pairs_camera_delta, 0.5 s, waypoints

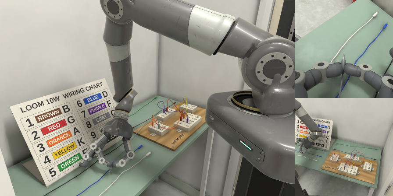R -131 246 752, -15 92 -35, -98 -18 -7, 1, tips 0 -14 158, 30 95 176, 0 10 161, -30 94 176. Base. Camera 562, 1 -92 -38

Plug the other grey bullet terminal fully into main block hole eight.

position x=+58 y=-66 z=+33 rotation rx=+14.7 ry=-9.3 rz=-4.5 grip=-1 thumb thumb_x=+0 thumb_y=+8 thumb_z=-5 index index_x=+0 index_y=+0 index_z=+0 middle middle_x=+0 middle_y=-13 middle_z=-8 ring ring_x=+0 ring_y=+0 ring_z=+0 | base forward=+0 left=+0 turn_left=+0.0
